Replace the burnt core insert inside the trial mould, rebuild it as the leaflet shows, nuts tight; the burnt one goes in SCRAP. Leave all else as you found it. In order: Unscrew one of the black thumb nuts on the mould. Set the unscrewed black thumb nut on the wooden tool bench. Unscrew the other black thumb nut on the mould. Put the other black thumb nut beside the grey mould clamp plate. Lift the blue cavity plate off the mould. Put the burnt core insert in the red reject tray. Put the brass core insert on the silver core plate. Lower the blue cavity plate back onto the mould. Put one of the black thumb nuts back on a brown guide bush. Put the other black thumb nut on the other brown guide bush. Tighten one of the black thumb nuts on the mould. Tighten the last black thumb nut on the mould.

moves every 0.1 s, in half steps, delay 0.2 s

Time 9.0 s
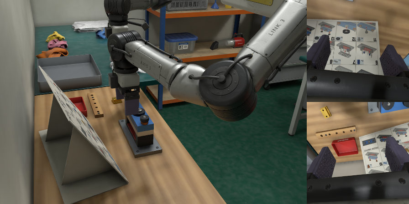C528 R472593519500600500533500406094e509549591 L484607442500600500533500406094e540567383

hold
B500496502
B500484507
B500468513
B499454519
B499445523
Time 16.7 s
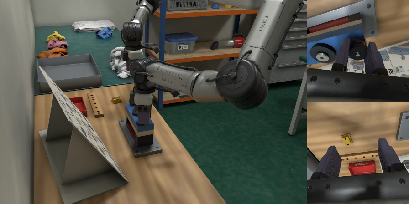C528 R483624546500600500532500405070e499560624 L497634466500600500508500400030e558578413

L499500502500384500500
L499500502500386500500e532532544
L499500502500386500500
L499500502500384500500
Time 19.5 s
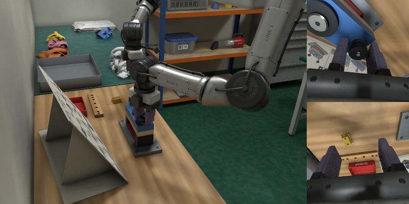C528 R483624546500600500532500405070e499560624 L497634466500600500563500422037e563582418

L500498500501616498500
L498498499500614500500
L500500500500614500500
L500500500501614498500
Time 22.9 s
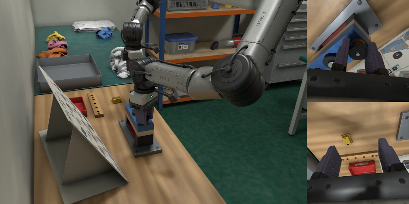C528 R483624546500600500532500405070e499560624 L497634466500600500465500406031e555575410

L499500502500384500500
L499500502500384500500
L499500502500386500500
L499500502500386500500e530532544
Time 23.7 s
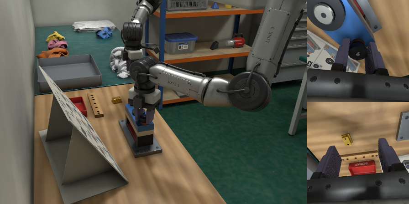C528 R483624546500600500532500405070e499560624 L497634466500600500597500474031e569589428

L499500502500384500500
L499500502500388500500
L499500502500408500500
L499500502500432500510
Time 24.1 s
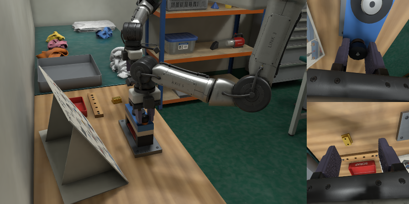C528 R483624546500600500532500405070e499560624 L497633466500600500584500555031e575594442

L499500502500462500506
hold
hold
hold
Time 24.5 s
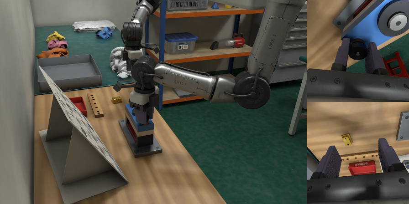C528 R483624546500600500532500405070e499560624 L497633466500600500554500584031e576595449

hold
L500498500500508500500
L500498500500546500500
L498500499500588500500
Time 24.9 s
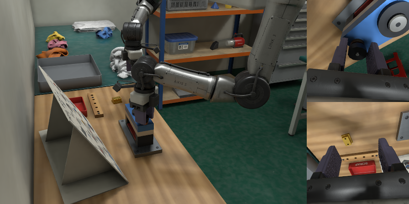C528 R483624546500600500532500405070e499560624 L497634466500600500555500584037e576595449

L499500497500610500500
L501500498500616500500e478478427
L502500501500616500500
L500500500500614500500
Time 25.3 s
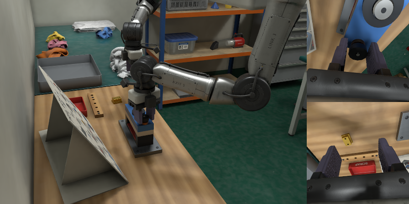C528 R483624546500600500532500405070e499560624 L497633466500600500593500536037e573592436

L500500500501614498500e468470438
L500500500501614498500
L499500497501616498500
L500500500503616499500
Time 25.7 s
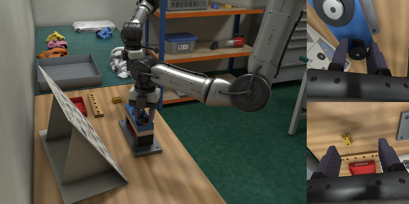C528 R483624546500600500532500405070e499560624 L497633466500600499589500455037e566586423

L500500500502614501500e465462454
L500500500500614500500
L498498499500614500500
L499498502501614498500
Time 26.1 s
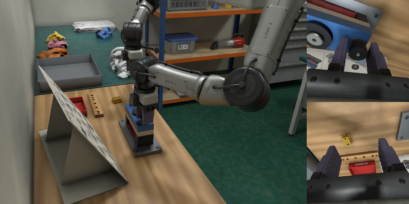C528 R483624546500600500532500405070e499560624 L497634466500600500526500403037e559579413

L500500500501616498500
L500500500500616500500
L500500500500614500500e465458476
L500500500500614500500
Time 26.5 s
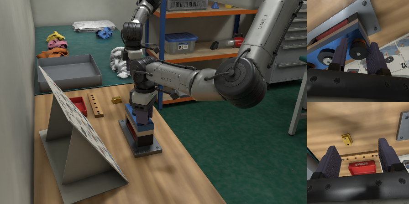C528 R483624546500600500532500405070e499560624 L497634466500600500446500416037e552571408

L498500499500616500500
L500500500500616500500
L500498500500614500500
L500498500500614500500
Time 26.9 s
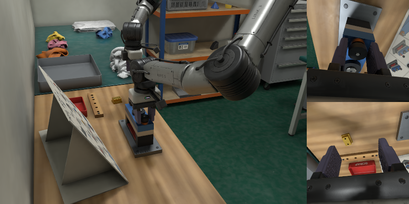C528 R483624546500600500532500405070e499560624 L497634466500600500401500484037e545563404

L500498500500616500500
L500500500501612498483
L500500500501592498500e468464498
L500500500500568500500
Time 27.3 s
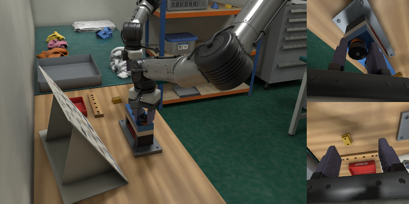C528 R483624546500600500532500405070e499560624 L497633466500600500422500563037e538555403

L500498500500538500500
L500500500500514500500
hold
hold
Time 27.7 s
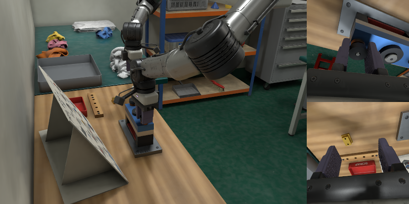C528 R483624546500600500532500405070e499560624 L497633466500600500454500589029e535551403

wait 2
L500500500500454500500
L500500500500406500500
L500500500500386500500
L500500500500386500500
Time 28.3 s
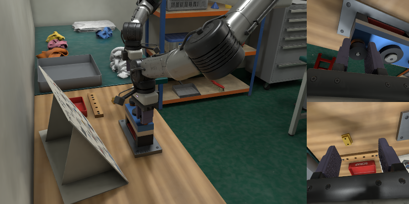C528 R483624546500600500532500405070e499560624 L497633466500600500436500577029e538555403

L499500502500384500500
L499500502500384500500
L499500502500384500500
L499500502500386500500e530532512
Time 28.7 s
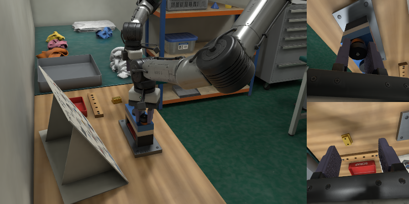C528 R483624546500600500532500405070e499560624 L497633466500600500400500504029e545563404

L499500502500386500500
L499500502500384500500
L499500502500384500500
L499500502500386500500
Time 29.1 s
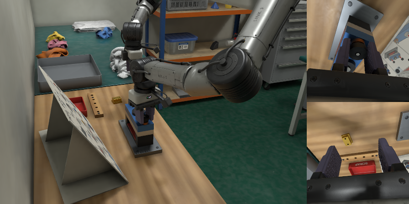C528 R483624546500600500532500405070e499560624 L497633466500600500430500429029e552571408

L499500502500386500500
L499500502500384500500
L499500502500384500500e531534533
L499500502500384500500
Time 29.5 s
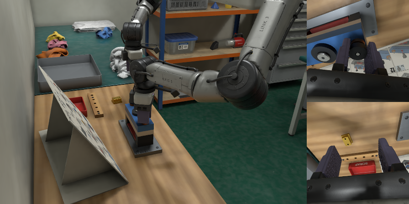C528 R483624546500600500532500405070e499560624 L497633466500600500505500400029e560579414

L499500502500386500500
L499500502500386500500
L499500502500386500500
L499500502500384500500e529528554
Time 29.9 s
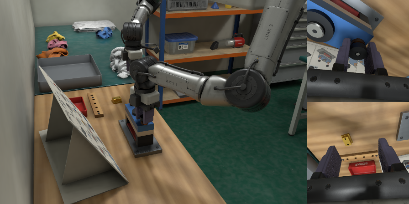C528 R483624546500600500532500405070e499560624 L497633466500600500578500437029e566586423

L499500502500384500500
L499500502500384500500
L499498502500386500500e525524568
L499498502500390500500
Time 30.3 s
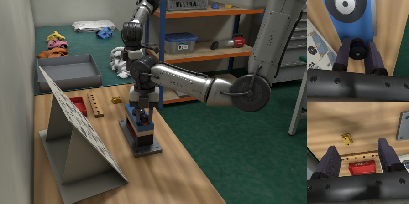C528 R483624546500600500532500405070e499560624 L497633466500600500599500516029e572592436

L499500502500408500500
L499500502500430500510
L500500500500462500508
L500500500500486500500e504502520
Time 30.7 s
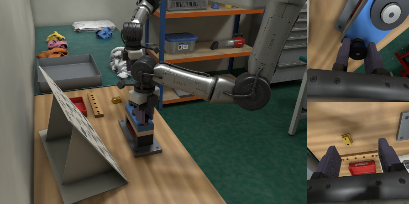C528 R483624546500600500532500405070e499560624 L497633466500600500563500578029e576595448

hold
hold
hold
L499498502500508500500
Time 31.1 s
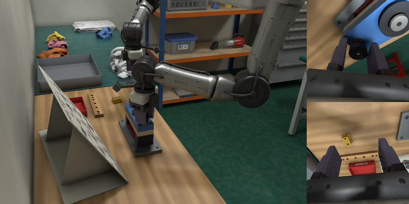C528 R483624546500600500532500405070e499560624 L497633465500600500554500584037e577596451

L499498502500548500500
L500500500500590500500e486490438
L499500497500610500500
L499500497500614500500
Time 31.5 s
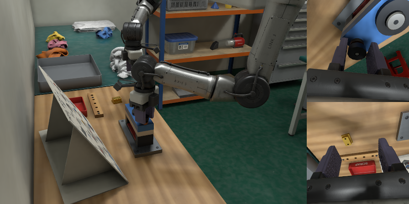C528 R483624546500600500532500405070e499560624 L497633466500600500571500570037e575595445

L500500500502616501500e474474425
L500500500500616500500
L499500497500614500500
L500500500501614498500
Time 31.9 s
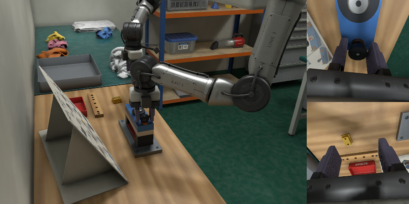C528 R483624546500600500532500405070e499560624 L497633466500600500600500494037e570590430

L500500500501614498500e465466443
L500500500501616498500
L500500500500616500500
L500500500502614501500
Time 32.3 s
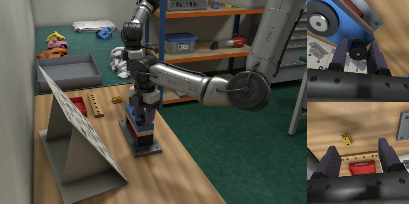C528 R483624546500600500532500405070e499560624 L497633466500600500563500422037e563583418

L500498500501614498500
L499498497500614500500
L500500500500616500500e462458468
L500500500500614500500
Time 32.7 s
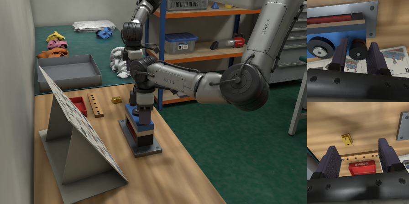C528 R483624546500600500532500405070e499560624 L497633466500600500484500401037e556576411

L498500499500614500500
L500500500501614498500
L502500501501616498500
L500498500500616500500
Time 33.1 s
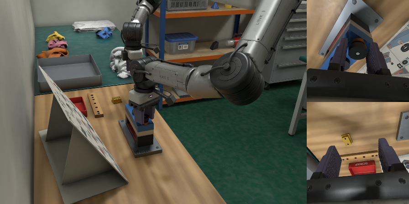C528 R483624546500600500532500405070e499560624 L497633466500600500417500445037e549567406

L500498500500616500500
L500500500500614500500e462458491
L500500500500614500500
L498500499500612500483
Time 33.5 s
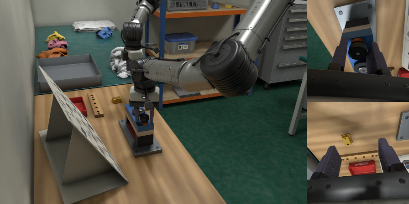C528 R483624546500600500532500405070e499560624 L497633466500600500403500526037e542559403

L499500502500594500500
L500500500500568500500
L500498500500538500500
hold
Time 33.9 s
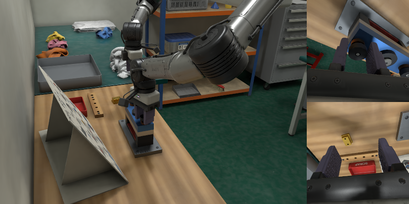C528 R483624546500600500532500405070e499560624 L497633466500600500445500584032e536553403

hold
hold
hold
hold
hold
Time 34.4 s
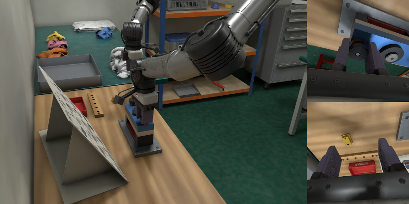C528 R483624546500600500532500405070e499560624 L497633466500600500454500589031e536552403

hold
L500496500
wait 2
L500496500500454500500
L500496500500408500500
L500496500500386500500
L500496500500384500500
L500496500502384501500e530532506
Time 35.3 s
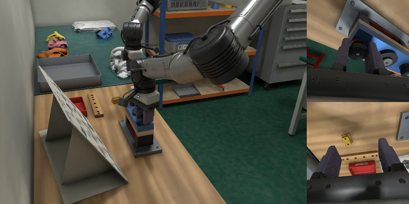C528 R483624546500600500532500405070e499560624 L497633466500600500422500563031e540558403

L500496500502384501500
L500496500500384500500
L500496500500386500500
L500496500500386500500
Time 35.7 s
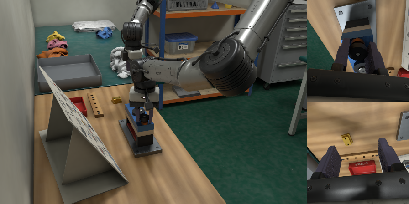C528 R483624546500600500532500405070e499560624 L497633466500600500401500483031e547565405

L500496500500386500500
L500496500500384500500
L500496500500384500500e532534522
L500496500500384500500
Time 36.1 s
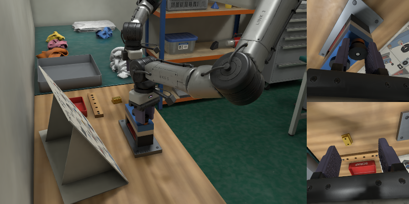C528 R483624546500600500532500405070e499560624 L497633466500600500446500416031e555573410

L500496500500386500500
L500496500500386500500
L500496500500384500500
L500496500500384500500e531532542
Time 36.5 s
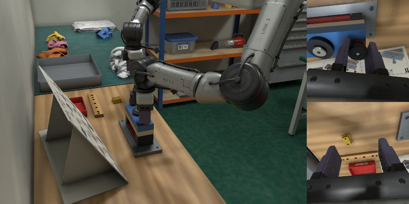C528 R483624546500600500532500405070e499560624 L497633466500600500526500403031e562581416

L500496500500386500500
L500496500500386500500
L500496500500384500500
L500496500500384500500e527528560
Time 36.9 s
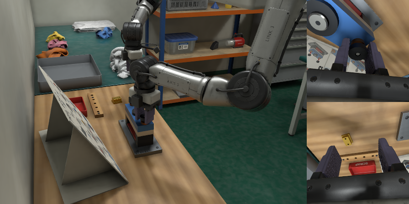C528 R483624546500600500532500405070e499560624 L497633466500600500589500454031e568588426

L500496500500386500500
L500496500500386500500
L500496500500388500500e520518570
L500496500500406500500
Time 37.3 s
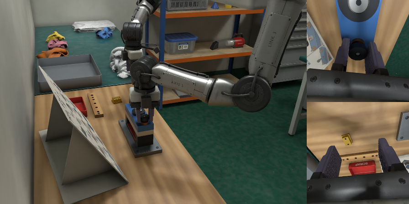C528 R483624546500600500532500405070e499560624 L497633466500600500593500536031e574594440

L500496500500432500510e510508556
L500496500500462500506
hold
hold
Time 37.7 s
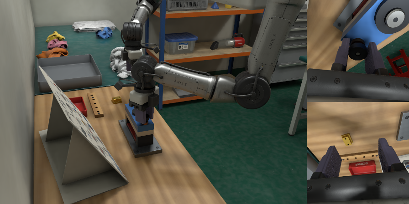C528 R483624546500600500532500405070e499560624 L497633466500600500556500583031e577596451

L499500502500510500500
L499500502500548500500
L500500500500590500500
L499500497500610500500
